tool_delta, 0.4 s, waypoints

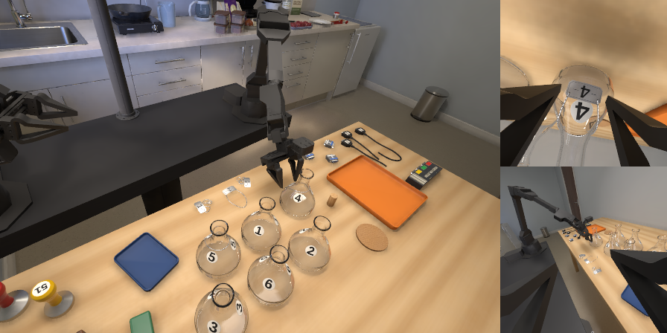R -350 297 431, 94 23 24, 27 -8 -96, 66. L 172 527 532, 30 85 -42, 81 0 58, 56. Camera 591, 6 67 74, 100 -9 0

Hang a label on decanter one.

R500500500 L504502495499502500500
